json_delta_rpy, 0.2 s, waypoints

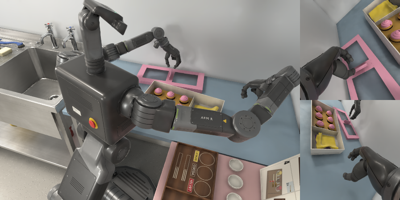R 519 -447 170, 0 1 -100, 41 91 1, 54, tips 14 12 124, 24 82 126, 6 81 125, -10 40 66, -21 39 60. L 611 64 107, 0 0 -100, -42 91 0, 24, tips 15 -27 124, 24 -66 125, 6 -66 126, -10 -40 66, -21 -39 59. Base. Camera -394 -568 857, 58 47 -66, 63 -77 1

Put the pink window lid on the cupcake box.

{"right": {"position": {"x": 1.3, "y": -1.5, "z": 2.0}, "rotation": {"roll": -0.4, "pitch": -0.1, "yaw": -0.1}, "grip": 0.56, "thumb": {"thumb_x": 0.1, "thumb_y": -0.1, "thumb_z": 0.0}, "index": {"index_x": 0.0, "index_y": 0.2, "index_z": 0.0}, "middle": {"middle_x": 0.0, "middle_y": -0.8, "middle_z": 0.0}, "ring": {"ring_x": 0.0, "ring_y": 0.0, "ring_z": 0.1}, "little": {"little_x": 0.3, "little_y": -0.4, "little_z": -0.1}}, "left": {"position": {"x": -1.3, "y": 1.5, "z": 0.0}, "rotation": {"roll": 0.1, "pitch": 0.1, "yaw": 0.1}, "grip": 0.24, "thumb": {"thumb_x": 0.1, "thumb_y": 0.5, "thumb_z": 1.0}, "index": {"index_x": -0.5, "index_y": 0.8, "index_z": -0.2}, "middle": {"middle_x": 0.0, "middle_y": 0.1, "middle_z": 0.0}, "ring": {"ring_x": 0.3, "ring_y": -0.3, "ring_z": 0.2}, "little": {"little_x": 0.2, "little_y": -0.4, "little_z": -0.5}}}
